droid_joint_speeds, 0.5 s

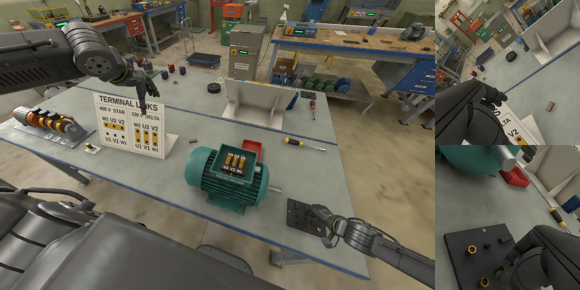R joints 55 72 -105 111 16 -21 57, 395 -277 25, 0 0 -100, 87 50 0, 0, tips 13 30 104, 13 48 105, 6 36 59, -8 34 52, -18 33 47. L joints 7 109 4 124 84 -64 53, 443 369 404, 0 0 -100, -98 -21 0, 81, tips 13 10 103, 18 -89 104, 3 -90 105, -11 -90 102, -24 -88 86. Torso joints 812. Base. Camera 125 26 678, 61 21 -77, 33 -94 0

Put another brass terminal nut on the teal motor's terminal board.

[0.11, 0.07, -0.04, 0.10, 0.14, -0.04, -0.11, 1.00, 0.000, 0.000, 0.000, 0.000, 0.000, 0.000, 0.000, 0.001, -0.002, 0.000, 0.002, -0.005, 0.000, 0.002, -0.004, 0.00, 0.00, 0.00, 0.00, 0.00, 0.00, 0.00, 0.00, 0.000, 0.000, 0.000, 0.000, 0.000, 0.000, 0.000, 0.000, 0.000, 0.000, 0.000, 0.000, 0.000, 0.000, 0.000, 0.000, 0.000, 0.000, 0.000]
